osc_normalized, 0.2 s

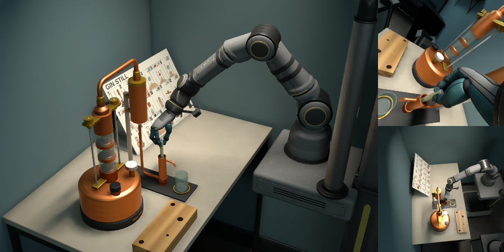R 514 158 920, 2 4 -100, 53 84 5, 3, tips 11 29 104, 18 44 105, 4 44 105. Base. Camera -213 1332 1841, 40 -75 -53, -88 -47 0

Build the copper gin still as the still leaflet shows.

[0.000, 0.003, -0.019, 0.000, 0.000, 0.000, 1.00, 0.000, 0.000, 0.000, 0.000, 0.000, 0.000, 0.000, 0.000, 0.000, 0.000, 0.000, 0.000]
